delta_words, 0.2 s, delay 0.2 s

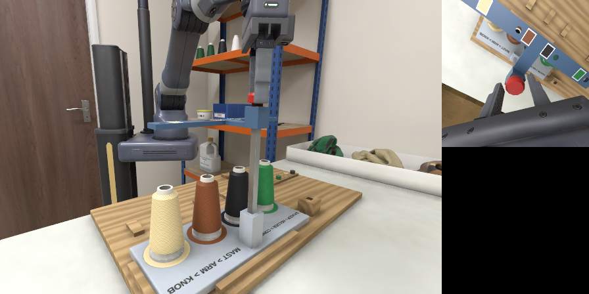R 59 -11 348, 0 100 0, -2 0 100, 43. Base. Camera 284, 0 21 98, 100 -2 0

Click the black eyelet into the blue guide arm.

R right 1 up 25 away 2 ccw 1 B500500500
